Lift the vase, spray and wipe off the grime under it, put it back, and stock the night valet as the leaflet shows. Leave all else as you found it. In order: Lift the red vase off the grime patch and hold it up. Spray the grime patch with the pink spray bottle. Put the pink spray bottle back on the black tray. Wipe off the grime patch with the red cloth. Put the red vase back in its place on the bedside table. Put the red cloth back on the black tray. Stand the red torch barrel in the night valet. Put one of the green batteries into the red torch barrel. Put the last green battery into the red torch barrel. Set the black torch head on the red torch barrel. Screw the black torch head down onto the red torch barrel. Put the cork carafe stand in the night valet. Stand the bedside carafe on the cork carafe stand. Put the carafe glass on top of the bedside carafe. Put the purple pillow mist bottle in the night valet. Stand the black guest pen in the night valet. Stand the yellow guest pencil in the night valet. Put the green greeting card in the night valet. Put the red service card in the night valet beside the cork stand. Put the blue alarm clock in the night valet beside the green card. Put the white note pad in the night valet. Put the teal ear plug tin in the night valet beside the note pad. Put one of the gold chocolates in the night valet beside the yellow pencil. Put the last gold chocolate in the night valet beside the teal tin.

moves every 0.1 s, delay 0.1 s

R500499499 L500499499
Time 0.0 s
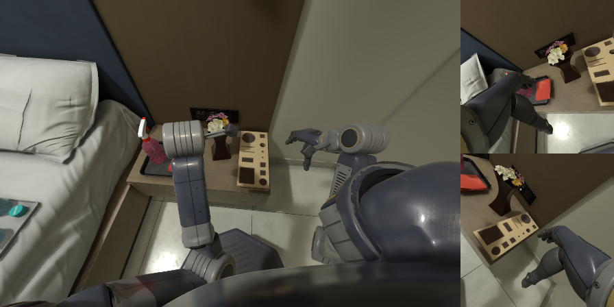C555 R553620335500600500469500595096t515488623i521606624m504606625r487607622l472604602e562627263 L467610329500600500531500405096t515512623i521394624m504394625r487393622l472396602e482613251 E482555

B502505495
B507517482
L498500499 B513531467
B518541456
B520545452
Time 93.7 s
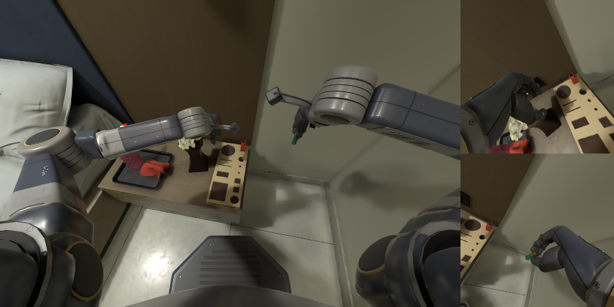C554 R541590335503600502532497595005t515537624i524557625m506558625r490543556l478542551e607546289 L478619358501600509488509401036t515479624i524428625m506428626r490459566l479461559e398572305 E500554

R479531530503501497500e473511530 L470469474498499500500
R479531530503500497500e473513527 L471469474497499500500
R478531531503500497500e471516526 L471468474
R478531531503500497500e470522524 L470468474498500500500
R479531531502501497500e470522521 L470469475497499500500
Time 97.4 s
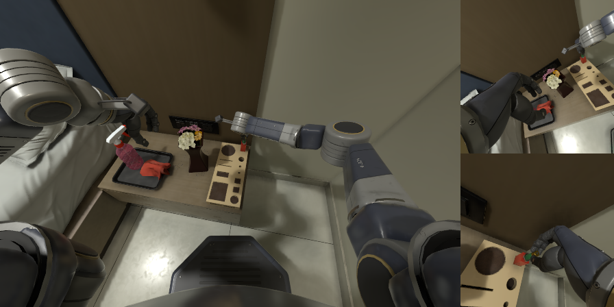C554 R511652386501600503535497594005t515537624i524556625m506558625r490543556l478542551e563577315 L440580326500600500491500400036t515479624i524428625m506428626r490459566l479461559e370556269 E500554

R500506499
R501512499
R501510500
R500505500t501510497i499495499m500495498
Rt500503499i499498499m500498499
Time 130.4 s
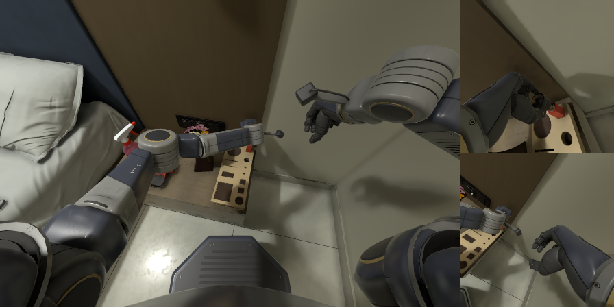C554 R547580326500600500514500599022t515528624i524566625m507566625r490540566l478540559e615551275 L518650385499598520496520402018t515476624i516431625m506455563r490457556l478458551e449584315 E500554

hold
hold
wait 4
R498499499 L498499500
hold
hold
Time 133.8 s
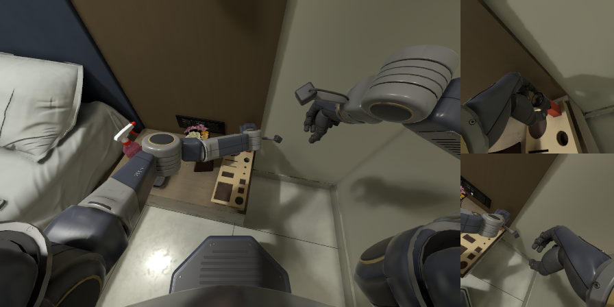C554 R547580326500600500514500599022t515528624i524566625m507566625r490540566l478540559e615550275 L518655385500598521496521402026t517481624i514426625m506455567r490458560l479459554e450586314 E500554

Lt500480496i503520496
Lt496480495i503521495m500500501
hold
Lt496481495i504520494l500500501
Lt497480495i505520494m500500501
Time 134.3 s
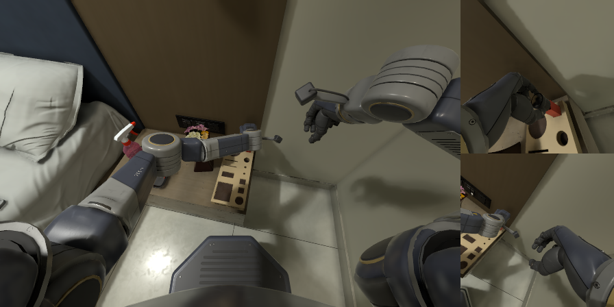C554 R547580326500600500514500599022t515528624i524566625m507566625r490540566l478540559e615550275 L518655385500598521496521402018t513476624i515431625m506455568r490458561l479459555e450586314 E500554

Lt497478495i505521494r500500501
Lt498477496i504521494
Lt500476496i503522494
Lt502475496i502522494
Lt504476496i499522494
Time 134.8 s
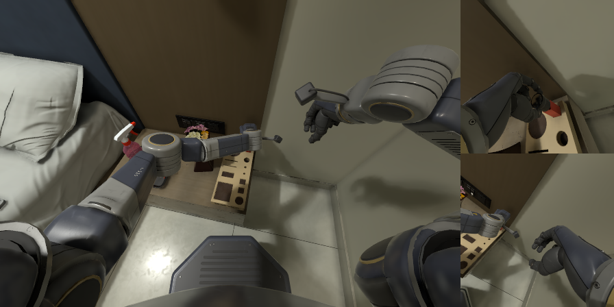C554 R547580326500600500514500599022t515528624i524566625m507566625r490540566l478540559e615550275 L518655385500598521496521402013t504473624i526434626m506455569r490458562l479459556e450586314 E500554

Lt495496500i504504500
Lt495499500i503501500
Lt494501500i502498500
Lt498503500i501497500
Lt505507500i494493500
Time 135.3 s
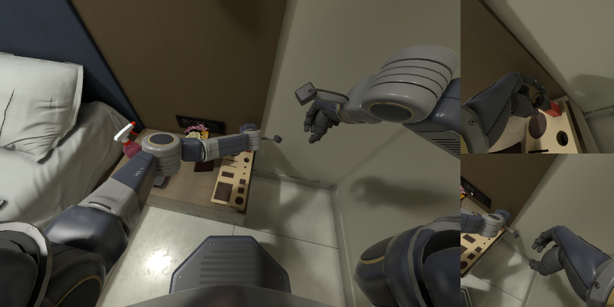C554 R547580326500600500514500599022t515528624i524566625m507566625r490540566l478540559e615550275 L518655385500598521496521402010t495470624i535436626m506455569r490458562l479459556e450586314 E500554

Lt515510500i486491500
Lt519509499i481493499
Lt516503499i486498499
Lt509493498i494507498
Lt503483497i500517497
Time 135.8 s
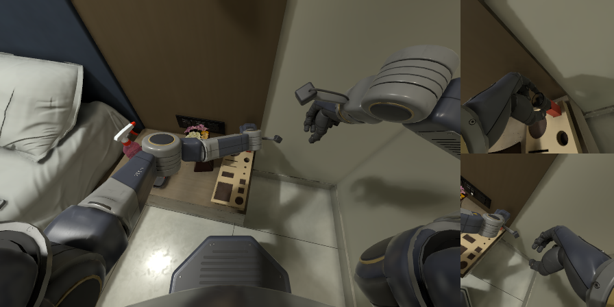C554 R547580326500600500514500599022t515528624i524566625m507566625r490540566l478540559e615550275 L518655385500598521496521402023t515479624i515427625m506455569r490458562l479459556e450586314 E500554

Lt501479496i502521496
Lt497481495i503520495
Lt496481495
Lt496480495i505521494m500500501
Lt497479495i505521494
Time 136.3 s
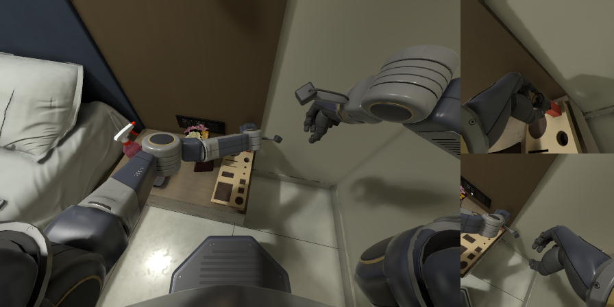C554 R547580326500600500514500599022t515528624i524566625m507566625r490540566l478540559e615550275 L518655385500598521496521402018t513475624i516430625m506455569r490458562l479459556e450586314 E500554

Lt497478495i505522493
Lt498477495i503522493
Lt500476496i501523494
Lt502476496i498523494
Lt504476497i496522494
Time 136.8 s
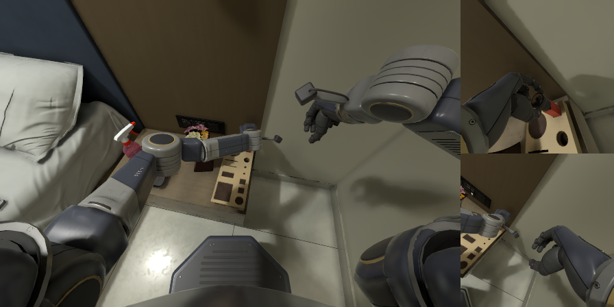C554 R547580326500600500514500599022t515528624i524566625m507566625r490540566l478540559e615550275 L518655385500598521496521402012t502472624i529435625m506455570r490458562l479459556e450586314 E500554

Lt495498500i504503500
Lt494502500i504499500
Lt496503500i503497500
Lt503506500i498494500
Lt512509500i490491500
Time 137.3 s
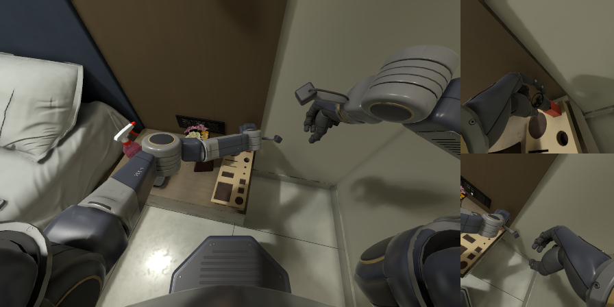C554 R547580326500600500514500599022t515528624i524566625m507566625r490540566l478540559e615550275 L518656385500598521496521402010t494471624i535436626m506455570r490458562l479459556e450586314 E500554

Lt519509500i482491500
Lt518507499i483494499
Lt511498499i489503499
Lt505487497i498514497
Lt502479496i502521496
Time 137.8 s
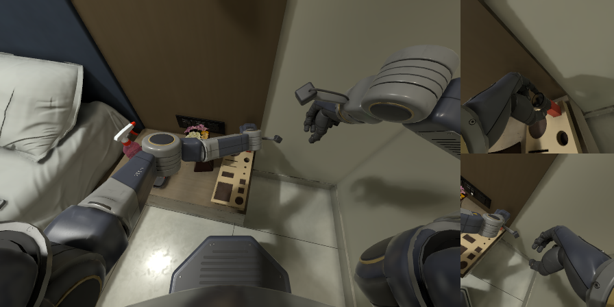C554 R547580326500600500514500599022t515528624i524566625m507566625r490540566l478540559e615550275 L518655385500598521496521402022t516478624i515428625m506455570r490458562l479459556e450586314 E500554

Lt497480495i503521495
Lt496481495i503520495
Lt496481495i504520494
Lt497480495i505521494
Lt498478495i505521494
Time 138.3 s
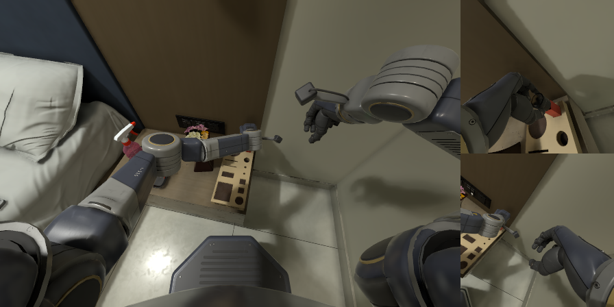C554 R547580326500600500514500599022t515528624i524566625m507566625r490540566l478540559e615550275 L518656385500598521496521402018t512476624i517431625m506455570r490458562l479459556e450586314 E500554

Lt498477496i504522494
Lt499476496i502522494
Lt502476496i500522494
Lt504476496i497522494
Lt495496500i504504500
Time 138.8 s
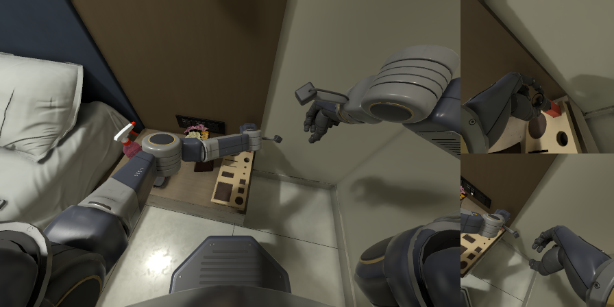C554 R547580326500600500514500599022t515528624i524566625m507566625r490540566l478540559e615550275 L518655385500598521496521402011t501471624i530435626m506455570r490458562l479459556e450586314 E500554

Lt494499500i504501500
Lt495501500i504499500
Lt499504499i500496499
Lt508508500i493492500
Lt517510500i485491500
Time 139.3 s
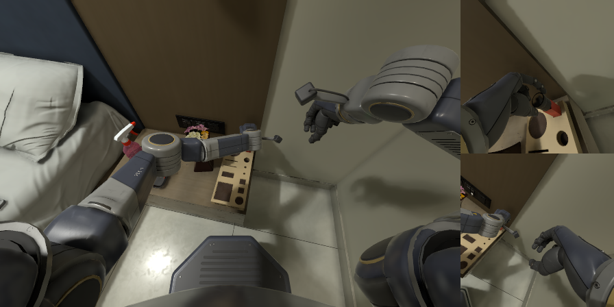C554 R547580326500600500514500599022t515528624i524566625m507566625r490540566l478540559e615550275 L518656385500598521496521402011t495471624i534435625m506455570r490458562l479459556e450586314 E500554

Lt520508500i482493500
Lt514502499i487499499
Lt507491498i494509498
Lt502482496i500518496
Lt501479495i502521495
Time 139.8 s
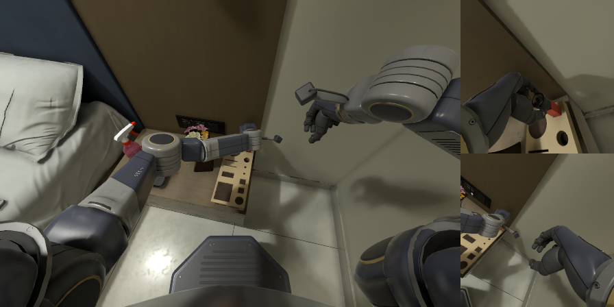C554 R547580326500600500514500599022t515528624i524566625m507566625r490540566l478540559e615550275 L518655385500598521496521402020t516477624i515429625m506455570r490458562l479459556e450586314 E500554

Lt496481495i503520495
Lt496481495i504520495
Lt496480495i505521494
Lt497479495i506521494
Lt498477495i505522494
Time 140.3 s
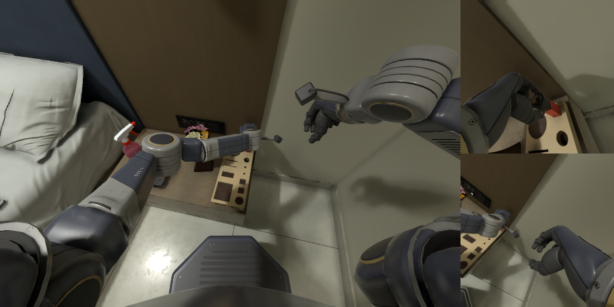C554 R547580326500600500514500599022t515528624i524566625m507566625r490540566l478540559e615550275 L518656385500598521496521402018t511476624i518431625m506455570r490458562l479459556e450586314 E500554

Lt498476496i503522494
Lt500476496i500522494
Lt503476497i498522494
Lt505476496i496522493
Lt495497500i505503500
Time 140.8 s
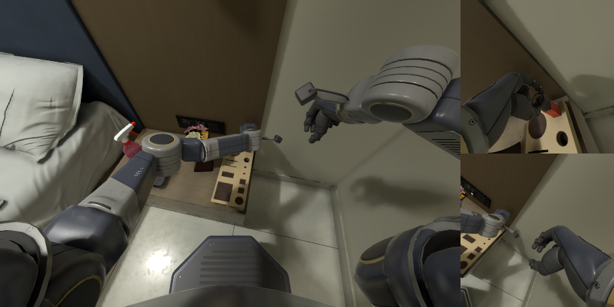C554 R547580326500600500514500599022t515528624i524566625m507566625r490540566l478540559e615550275 L518655385500598521496521402010t501471625i530436626m506455570r490458562l479459556e450586314 E500554

Lt494500499i504499500
L499500499t496503500i502497500
Lt504507500i496493500
Lt513510500i488491500
Lt520509500i482492500
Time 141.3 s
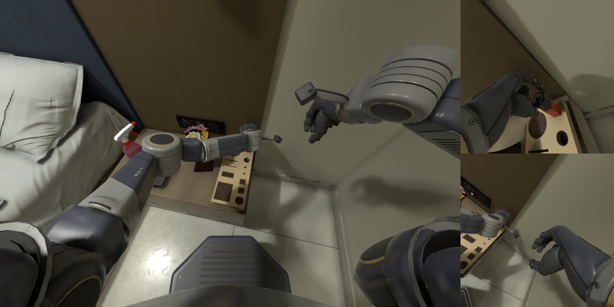C554 R547580326500600500514500599022t515528624i524566625m507566625r490540566l478540559e615550275 L518656385500598521496521402014t498473625i532432626m506455570r490458562l479459556e450586314 E500554

Lt517505499i484497500
Lt510496498i491505499
Lt504485497i499515497
Lt501479495i502521495
Lt496481496i503521495
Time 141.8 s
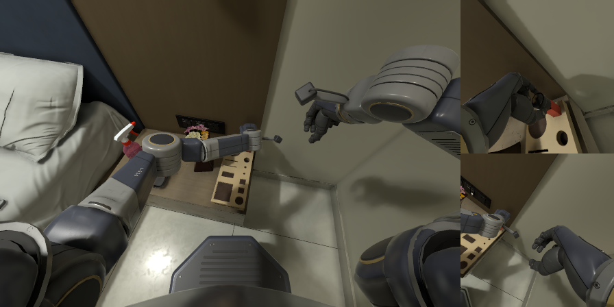C554 R547580326500600500514500599022t515528624i524566625m507566625r490540566l478540559e615550275 L518656385500598521496521402019t517476624i515430625m506455570r490458562l479459556e450586313 E500554

Lt496481495
Lt496481495i505521494
Lt497479495
Lt498478495i505521493
Lt499477495i504522493
